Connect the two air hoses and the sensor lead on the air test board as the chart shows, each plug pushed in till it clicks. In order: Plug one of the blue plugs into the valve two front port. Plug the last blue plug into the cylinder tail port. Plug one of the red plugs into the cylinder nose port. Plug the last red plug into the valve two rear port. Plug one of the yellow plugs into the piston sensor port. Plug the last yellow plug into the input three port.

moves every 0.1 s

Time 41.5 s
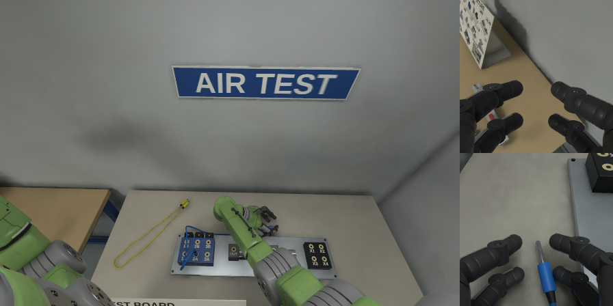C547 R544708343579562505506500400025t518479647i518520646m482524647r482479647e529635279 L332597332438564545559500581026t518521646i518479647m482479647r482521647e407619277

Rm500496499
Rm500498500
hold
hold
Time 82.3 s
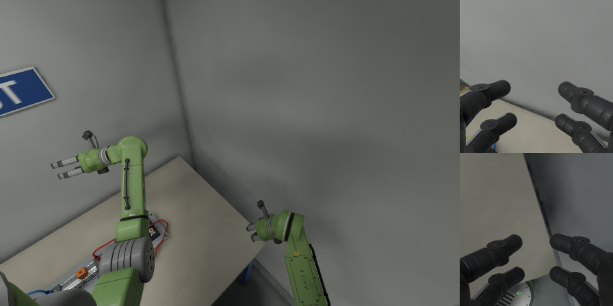C547 R527686330480591537588500548026t518479646i518521646m482521646r482480646e552640231 L369625357403525501514552584043t518528647i518469647m482473647r482527647e443625283

L532471531501516532500t500499500i500505500m500499500r500500499
L532484535499518531500t500502500m500497500r500503500
L533504540497522528500t500504501
L535518543495525524500
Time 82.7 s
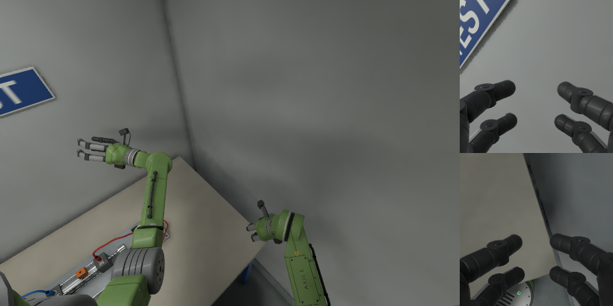C547 R527686330480591537588500548026t518479646i518521646m482521646r482480646e552640231 L382620374405485528514559579040t518528646i518472647m482472646r482528646e448631280

L539524543494528520500
L544521542494529516500
L549518538493530513500
L552513535493530511500
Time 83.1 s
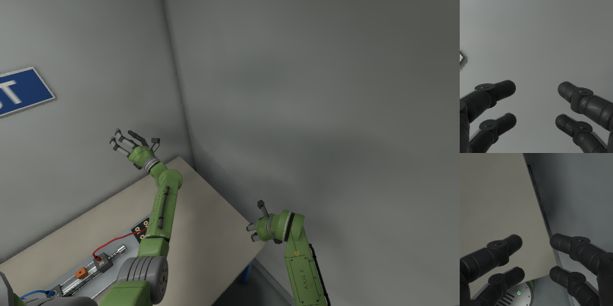C547 R527686330480591537588500548026t518479646i518521646m482521646r482480646e552640231 L402627392429471564529570565040t518528647i518472647m482472646r482528646e450635276

L555512530493529508500
L557509527493529507500
L560507522492529507500
L562506517492528507500
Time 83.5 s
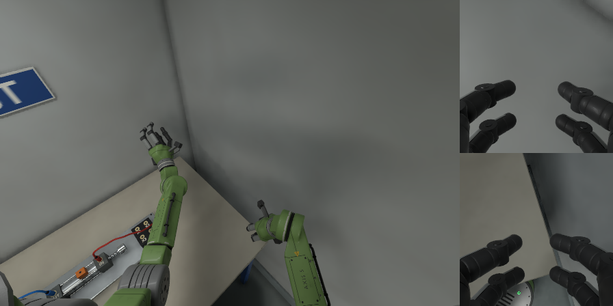C547 R527686330480591537588500548026t518479646i518521646m482521646r482480646e552640231 L428630405463473589543580543040t518528647i518472647m482472646r482528646e451637273

L563505512491527507500
L563504507490526507500
L559505501489524507500
L553506497488522507500
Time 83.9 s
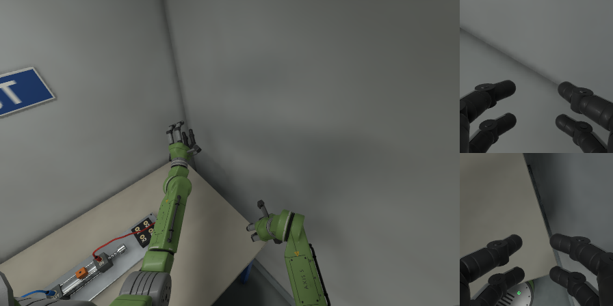C547 R527686330480591537588500548026t518479646i518521646m482521646r482480646e552640231 L454633408498484599544588515040t518528647i518472647m482472646r482528646e452639269

L550506492487520508500
L550504487487520510500
L548506482486519511500
L541508478485517511500
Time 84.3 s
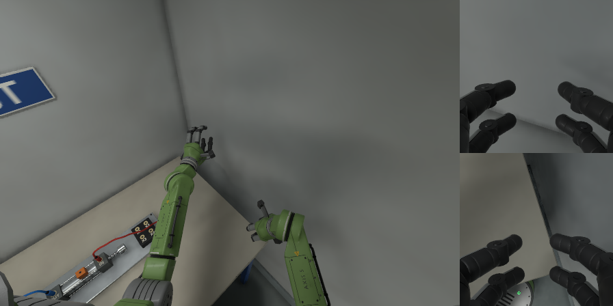C547 R527686330480591537588500548026t518479646i518521646m482521646r482480646e552640231 L475636402525505597531594487040t518528647i518472647m482472646r482528646e453642266

L532510475484514512500
L524511473483511513500
L515511471483508514500
L507510470484505514500
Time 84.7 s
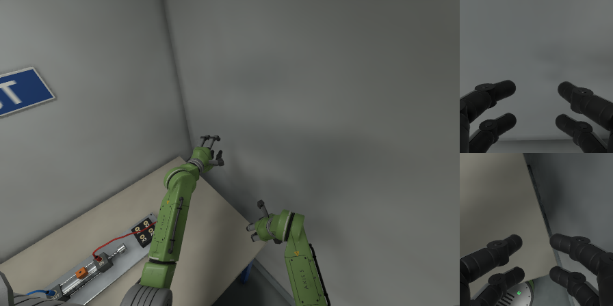C547 R527686330480591537588500548026t518479646i518521646m482521646r482480646e552640231 L485641391534532588510592462040t518528647i518472647m482472646r482528646e453641262

L498510469484502515500
L491509467484500516500
L486506469485498515500
L483503472487496513500e500498495
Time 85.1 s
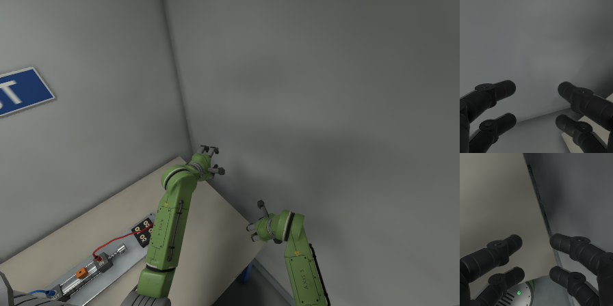C547 R527686330480591537588500548026t518479646i518521646m482521646r482480646e552640231 L481645378524556579492582444040t518528647i518472647m482472646r482528646e453639258

L484502478491495510500e500499496
L487501485494496507500e500500498
L492500492496498504500
hold
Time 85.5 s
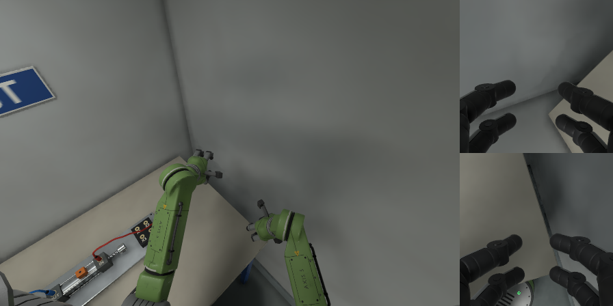C547 R527686330480591537588500548026t518479646i518521646m482521646r482480646e552640231 L476645373515564575487577437040t518528647i518472647m482472646r482528646e453638257

L499499498
hold
hold
hold
L500500499
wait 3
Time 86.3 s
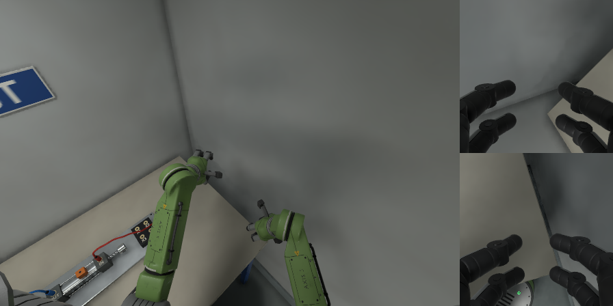C547 R527686330480591537588500548026t518479646i518521646m482521646r482480646e552640231 L476646373515564575488577437040t518528647i518472647m482472646r482528646e453638257

B500501502
B500507512
B499518530
L496500499 B498528547
